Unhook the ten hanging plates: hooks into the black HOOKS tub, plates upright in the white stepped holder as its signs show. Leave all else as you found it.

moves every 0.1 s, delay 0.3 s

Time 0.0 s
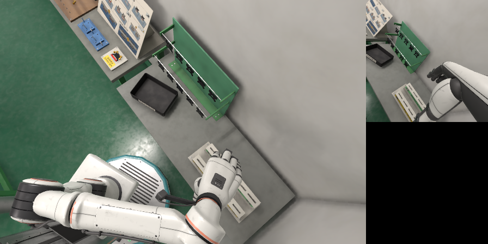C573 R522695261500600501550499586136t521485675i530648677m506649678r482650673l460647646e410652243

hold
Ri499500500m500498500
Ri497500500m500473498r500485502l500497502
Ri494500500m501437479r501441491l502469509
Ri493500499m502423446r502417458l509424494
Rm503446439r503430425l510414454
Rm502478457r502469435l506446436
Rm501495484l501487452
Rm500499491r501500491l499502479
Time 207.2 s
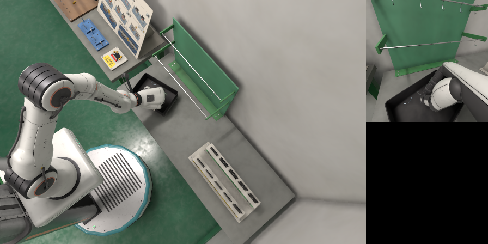C573 R466785380500585553600501499000t521552677i524570677m509562600r486558589l469556580e413636313

Rt500499500i499504502
Rt500499500i499505502
Rt501496499i499508501m500500501r500500501l500500501
Rt500496499i498514501m500500503r500500503l500500502
Rt500499499i498513501m500500504l500500502
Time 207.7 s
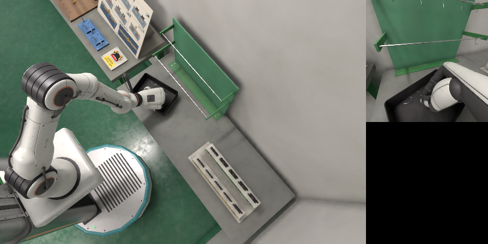C573 R466786380500585553600500499000t521549677i524572678m509562600r486558589l469556580e414638314

Rt500502500r500500503l501500502
Rt500504500i500500499m500500502r500499502l501500502
hold
hold
hold
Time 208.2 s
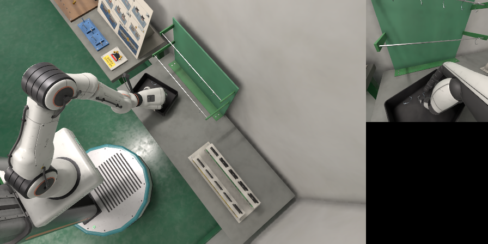C573 R466786380500585553600500499005t521547677i522586680m509562604r486558592l469556583e414638314

hold
R497487496t500498500i500501499
R496475491501500499500
R499469486503502498500t500499500i500502500
R504472482505505498500
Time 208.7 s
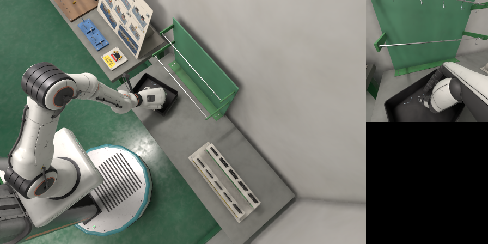C573 R466786380500585553600501499001t521550676i522583679m509562605r486557593l470556584e414638314

R512480478508509496500
R518487475511511494500
R521491475512512494500
R521492475512513494500
R521492475513514493500
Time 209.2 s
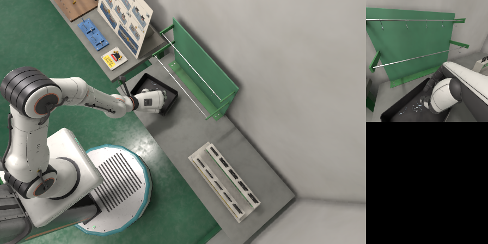C573 R469772371510579560599496489004t521548676i523585678m509562605r486557593l470556584e410629306

R521492475513513493500
R522492475512513493500
R522492475513514493500
R522493476513514493500
R522493476513514493500
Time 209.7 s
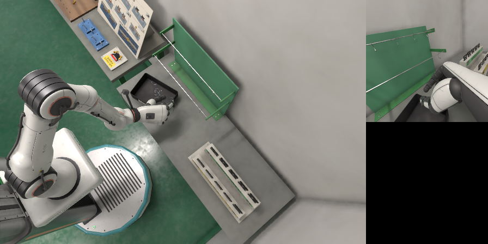C573 R482767358533562571593490465003t521548676i523585678m509562605r486557593l470556584e416633307

R522492477513514493500
R522492477512514493500
R522492476512514493500
R522492477513513493500
R521492478512513494500
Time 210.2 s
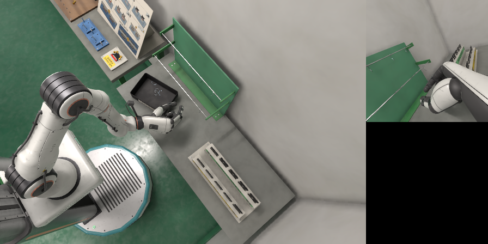C573 R496761346557540572581491441003t521548676i523585678m509562605r486557593l470556584e424641309

R520493480511512494500
R515495485509510495500
R510496488506507496500
R504497493503504498500
hold
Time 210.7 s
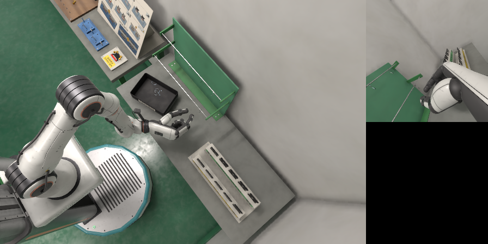C573 R508756334575518564565498424003t521549676i523585678m509562605r486557593l470556584e430648311

R500499500
hold
hold
hold
hold
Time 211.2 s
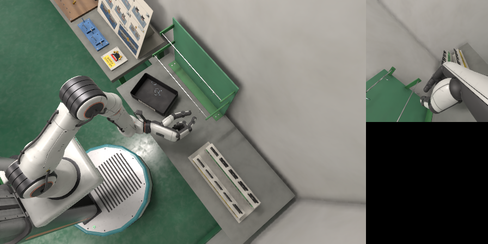C573 R510756332579514560561500421003t521549676i523585678m509562605r486557593l470556584e431650311

R506499501
R513498503
R516498504
R514498505500500501500
R512498506
R509498506
R504500503
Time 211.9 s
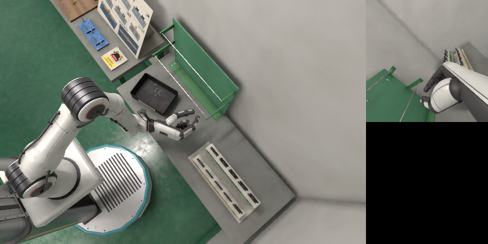C573 R515755334579513560561499421003t521549676i523585678m509562605r486557593l470556584e432651310

hold
hold
Rt500502500i500497500
R500499499t500505500i500495500
Ri500495500
Rt500504500i501495500
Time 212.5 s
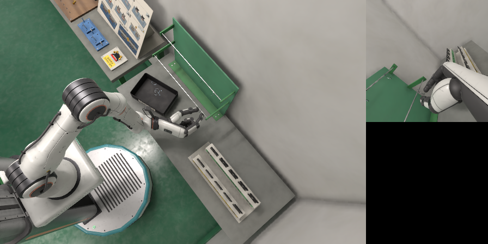C573 R519755336578514560561500421003t521549676i523585678m509562605r486557593l470556584e433651310

Rt500504500i501495500
Rt500504500i501495500
Rt500504500i500496500
Rt500500499i500498500
Rt500502499i500497499m500500498r500500499l501500499
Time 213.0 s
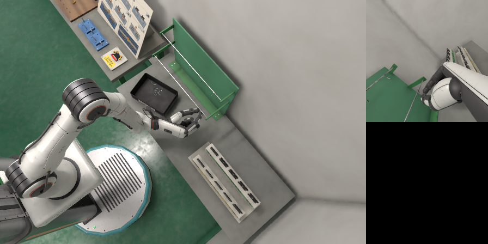C573 R519755336578514560561500421000t521554677i523578678m509562605r486557593l470556584e433651310

Rm500500497r500501497l501500498
Rt500504500i500496499m500500496r500501496l500500497
hold
R500496500t500504499m500500498
R502494501r500500499l501500499
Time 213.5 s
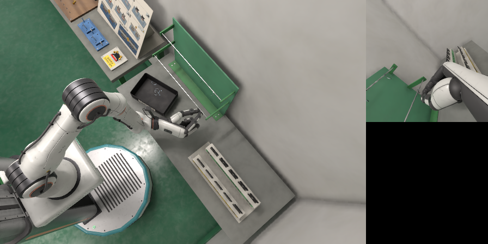C573 R519755336578514560561500421000t521555676i523575679m509562603r486557592l470556583e433651310

R504496502
R505499503
R504502503
R503504502
R500506500497500504500
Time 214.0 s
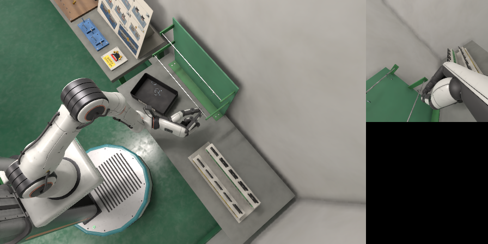C573 R520754337578514560561500421000t521556677i523575679m509562600r486558589l470556581e432650309

R497506497493500509500
R492502493491500513500
R487500492490500514500
R483501500490496510500
R480504510492491506500
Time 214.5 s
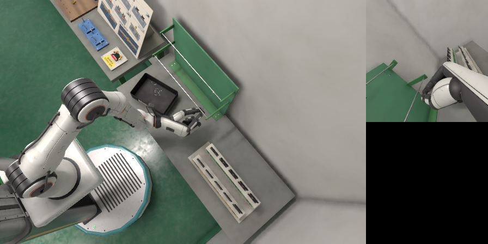C573 R521757338577522559561500421000t521556677i523575679m509562600r486558589l470556580e432649309

R477506517492488504500
R473507521491486505500
R471507522491486505500
R471507522491485505500
R471507523491485505500
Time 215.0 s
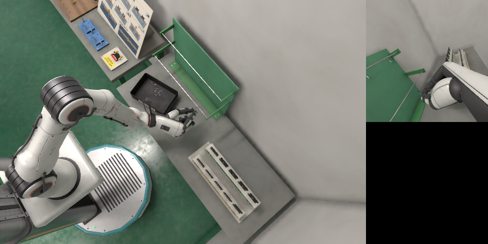C573 R511760341566544561569497428000t521556677i523575679m509562600r486558589l470556580e425639306

R471507523491485505500
R471508524491484505500
R472507522491485505500
R472507523490485506500
R472507524490485506500
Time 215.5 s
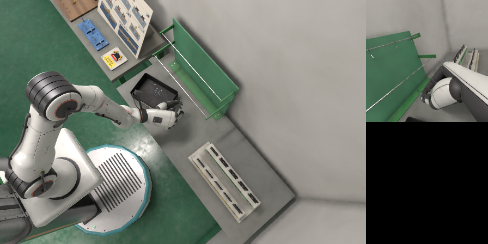C573 R494766354544561566586492450000t521556677i523575679m509562600r486558589l470556580e419634306

R472507524491484505500
R472507524491485505500
R474507523491486505500
R476506521492486505500
R481505516494489504500
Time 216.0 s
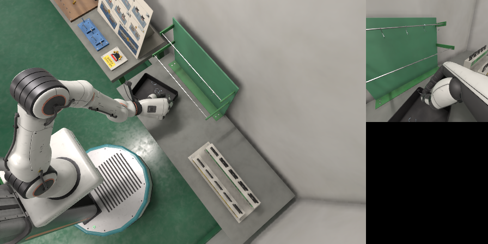C573 R477772367520576562597494477000t521556677i523575679m509562600r486558589l470556580e413631306

R487503511496493503500
R493501505
hold
hold
hold
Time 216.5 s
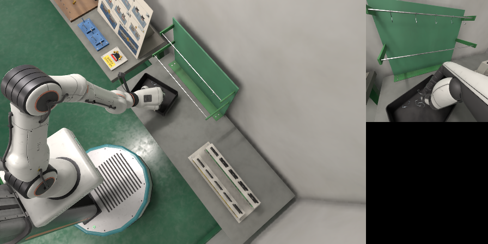C573 R465776377502584553600499497000t521556677i523575679m509562600r486558589l470556580e409629308

R500499499500499500500
hold
hold
R502505501
R503513503
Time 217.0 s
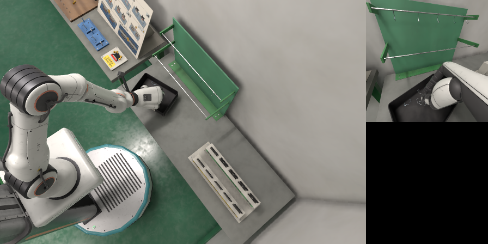C573 R464776377501585553600500499000t521556677i523575679m509562600r486558589l470556580e409629307

R503517504
R503517504
R503514503500500500500
R502512502t501502499i501497499
Rt500501500i500499500
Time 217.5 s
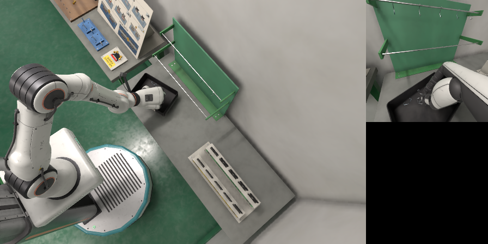C573 R465781378500585553600500499000t521556677i523575679m509562600r486558589l470556580e411633311

R500501499t500499500i500501500
Rt500499500i500502500
Rt500498500i500502500
Rt500498500i499503500
Rt500495500i499507500m500500501r500500501l500500501
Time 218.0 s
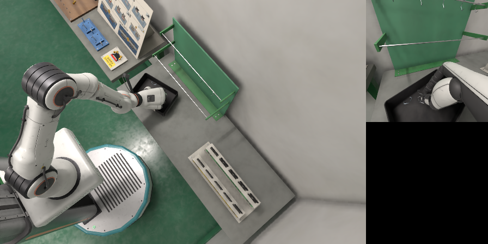C573 R466786380500585553600500499000t521555677i523576679m509562600r486558589l470556580e414638314

R499499499i499507500m500500503r500500503l500500502
Rt500498500i499505500l500500503
Ri500501500m500500503r500500503
Rl501500502
Rm499500502
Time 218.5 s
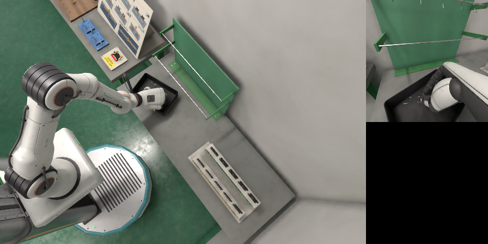C573 R466786380500585553600500499000t521550677i522582679m509562602r486558590l470556581e414638314

Rr500500501
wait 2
R498487496t501498500i500501500
R496474493
R497464493503502499500
R499462495505505498500
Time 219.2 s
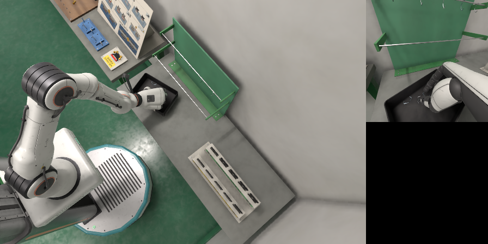C573 R466786380500585553600500499001t521550677i523583679m508562605r486558594l470556584e414638314

R504461499508509496500
R509462503511511494500
R511463505512512494500
R510464506512513494500
R510466506512513494500
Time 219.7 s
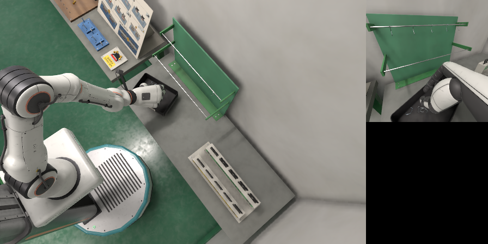C573 R467766378510579560599496489003t522548677i523584679m508562606r486558594l470556584e406626305

R510467506512513493500
R509472506512513493500
R509475506513513493500
R509478506513513493500
R508480506513513493500
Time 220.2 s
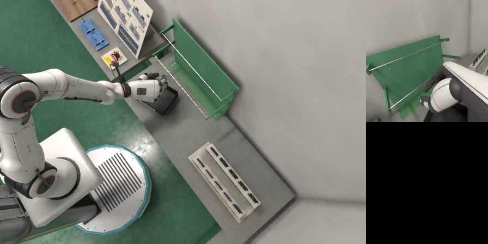C573 R474747382533562571593491465003t522548677i523584679m508562606r486558594l470556584e399623303

R508482506513514493500
R508485506512513493500
R508485506513513493500
R507486506513513493500
R507487506512513494500
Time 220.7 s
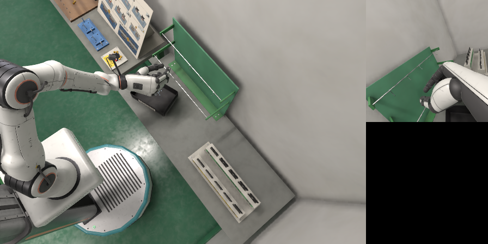C573 R479735385557540572580491441003t522548677i523584679m508562606r486558594l470556584e396626310

R507489505511512494500
R506491504509509495500
R503494502506506497500
R502496500504503498500
hold
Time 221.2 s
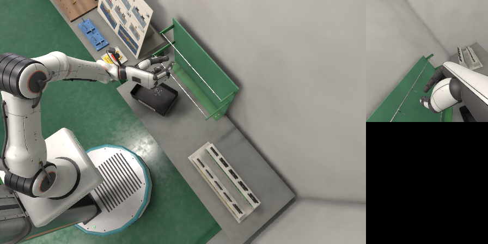C573 R484727388576518563564498423003t522548677i523584679m508562606r486558594l470556584e396634319

hold
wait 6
R499498497
hold
R500499498
hold
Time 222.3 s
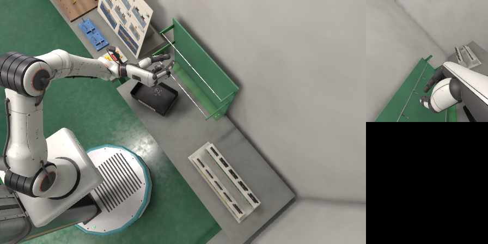C573 R485726389578514561561500421003t522548677i523584679m508562606r486558594l470556584e396637322

hold
R506498500
R513498502
R516498504499500500500
R515498505
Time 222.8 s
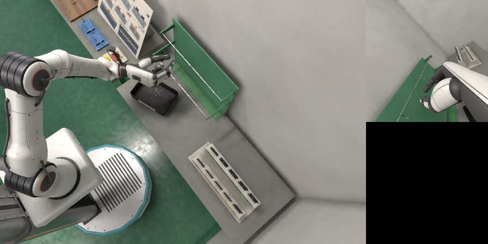C573 R485726389578514561561500421003t522548677i523584679m508562606r486558594l470556584e396636322

R512498505
R509499504
R505498503
hold
hold
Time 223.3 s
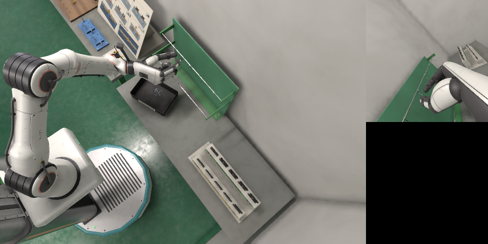C573 R493725392578514560561499421003t522548677i523584679m508562606r486558594l470556584e400638323

Rt499504500i500496500
Rt499506500i500494500
Rt500506500i501493500
Rt500506500i501493500
Rt500505500
Rt500505499
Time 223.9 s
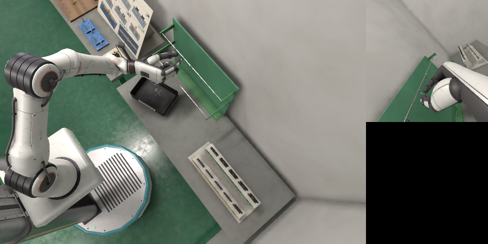C573 R494725393578514560561499421000t521551677i523581679m508562606r486558594l470556584e400639323

Rt500502499i500496499m500500498r500500499l500500499
Rm501500497r500500497l500500498
Ri501495498m501500496r500500496l500500497
Ri501497499m500500497
R501497499
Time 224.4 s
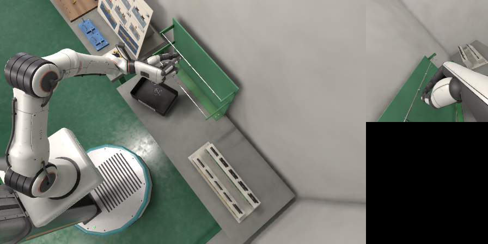C573 R494725393578514560561499421000t521556677i523576679m508562605r486558594l470556584e400639323

R502494500
R504495502
R505498503
R505502502
R503504500500500501500
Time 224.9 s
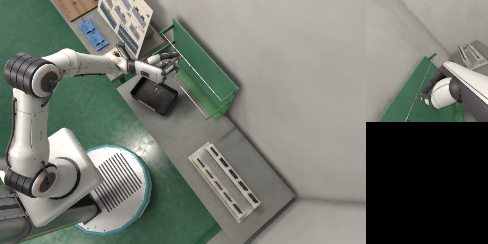C573 R494724393578514560561499421000t521555677i524575679m509562601r486557590l470556581e400639322

R500506499497500505500t501503499m500500499r500501499l501501499
R497506497493500509500
R493503493491500512500
R488500490490499513500
R485503488491496510500
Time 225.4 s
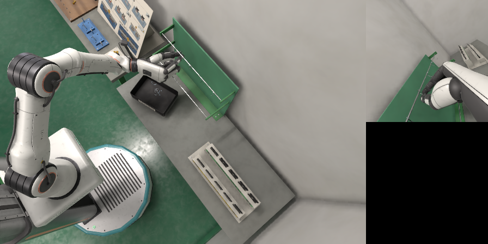C573 R496726394578518560561500421000t521555677i524575679m509562601r486558590l470556581e401639323

R483509488492492506500
R481515487492488505500
R478518486491486505500
R478521485491486505500
R479523486491486505500
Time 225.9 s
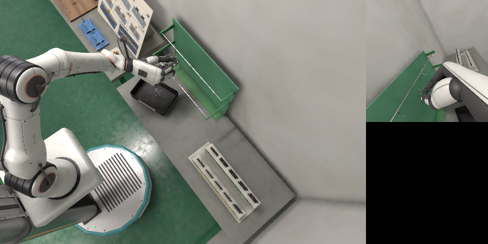C573 R489731390569541559566498425000t521555677i524575679m509562600r486558589l470557580e397630315

R481525487490485505500
R483525488490485505500
R486524490491485506500
R489522492491486506500
R490523492490486506500
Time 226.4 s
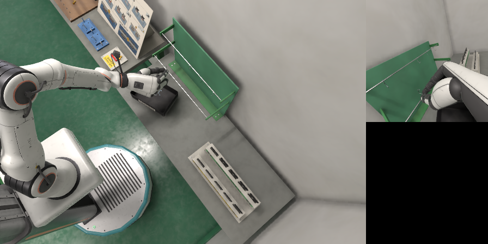C573 R477744384548558566584493446000t521555677i524575679m509562600r486558589l470557580e396625309

R491524493491486505500
R492527493491486505500
R492529494491485505500
R494528495491486505500
R495525495492488505500
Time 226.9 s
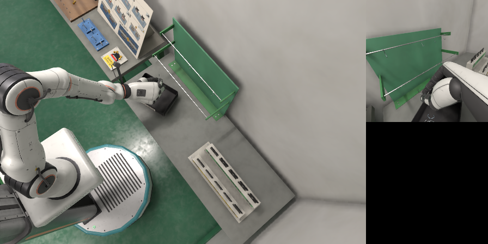C573 R469759380524573564596494472000t521555677i524575679m509562600r486558589l470557580e400625306

R495519497494490504500
R497513497496493503500
R499505498498496501500
hold
R499499499500500500500
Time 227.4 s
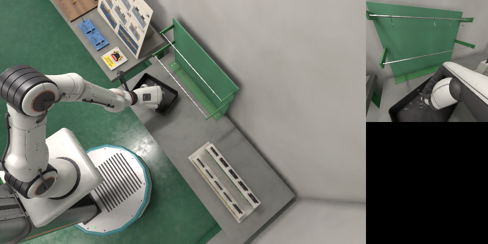C573 R465774377503584555600499496000t521555677i524575679m509562600r486558589l470557580e408629307

R499499499
hold
hold
hold
hold
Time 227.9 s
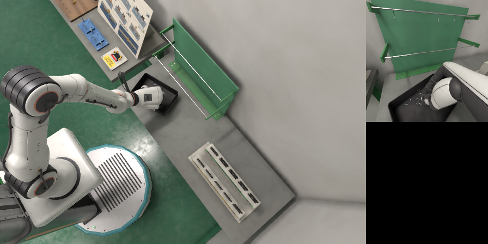C573 R464776377500585553600500499000t521555677i524575679m509562600r486558589l470557580e409629307

R500499500
hold
hold
R500499499
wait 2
R501506501
R502513503
R503517504
R503517503
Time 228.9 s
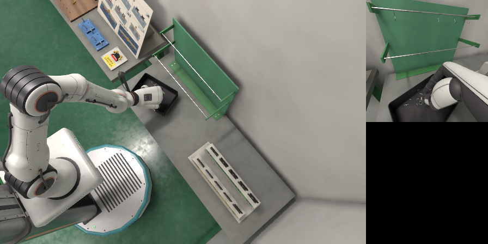C573 R464776377500585553600500499000t521555677i524575679m509562600r486558589l470557580e409629307

R502515503
R502511502t501502499i500498499
R501506501t500501500i500499500
Rt500499500i500501500
R499499498i500501500
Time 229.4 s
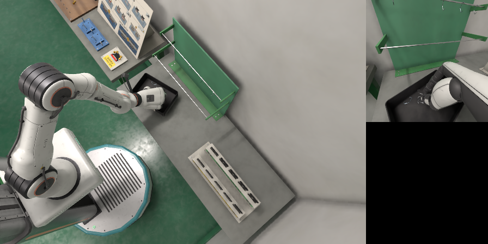C573 R466785380500585553600500500000t521555677i524575679m509562600r486558589l470557580e413636313

Rt500498500i499505501
Rt500498500i499506501
Rt500495500i499512500m500500501r500500501l500500501
Ri499510500m500500503r500499502l500499502
Rt500499500i499507499m500500504r500500503
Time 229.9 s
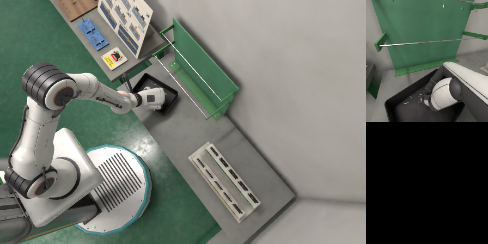C573 R466786380500585553600500499000t521553677i524575679m509562600r486558589l470557580e414638314

Ri499502500r500500503l500500502
Rm500500502r500500503l500500502
hold
Rm500500501
Rm500500501
Ri500500499
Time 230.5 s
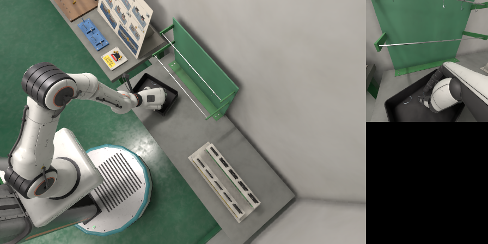C573 R466787380500585553600500499002t521550677i522584679m509562605r486558594l470556584e414638314

R499497498t500499499i500501499
R498487496t500499500
R496475494
R496464495502502498500t500499500
R497458499504505497500
R501455508508508496500
R504454516511511495500
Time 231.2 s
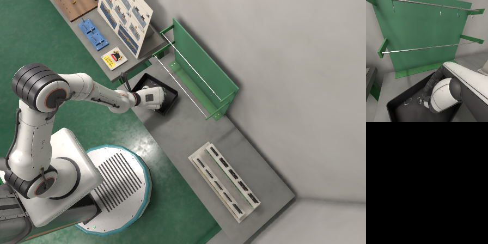C573 R465779378501585553600500499003t521549677i522584678m509562606r486558594l470556584e411633311

R505454519512513494500
R504455519512513493500
R504461518512512493500
R504466517512512494500
R503476513510511495500
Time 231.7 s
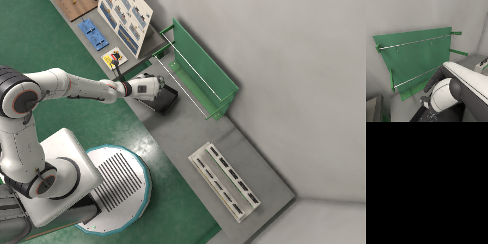C573 R467754385519573565598493479003t521548676i522584678m509562606r486558594l470556584e400623304

R501486508508508495500
R501490506508507496500
R501491506508507496500
R501489508509509495500
R501487509511512494500
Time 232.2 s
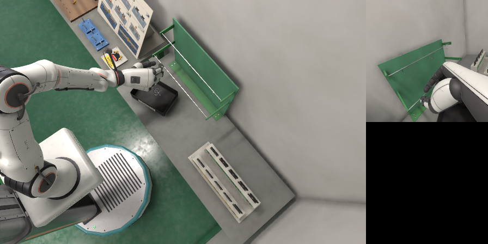C573 R469740393538558572591489460003t521548676i522584678m509562606r486558594l470556584e394623306

R501487510512513494500
R501488510512513493500
R502489510512512493500
R502489510512512493500
R502490510512512494500
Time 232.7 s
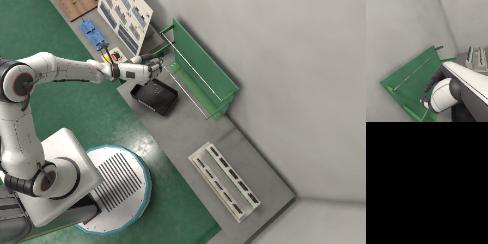C573 R471733398558540571580491440003t521548676i522584678m509562606r486558594l470556584e391628315

R501491509511512494500
R501493507509509495500
R501495505506506497500
R501496501504503498500
R500498499
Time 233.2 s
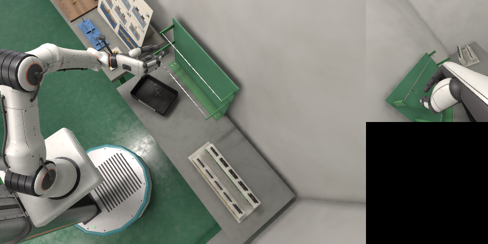C573 R473727403576518562564497423003t521548676i522584678m509562606r486558594l470556584e389638326

hold
hold
R500499499
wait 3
R510498500
R520497503
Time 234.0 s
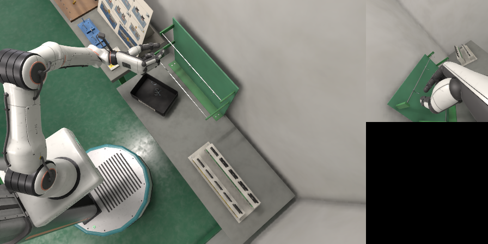C573 R473726404579514560561500421003t521548676i522584678m509562606r486558594l470556584e389642329

R522498506
R516498507
R508498505
hold
R500499498
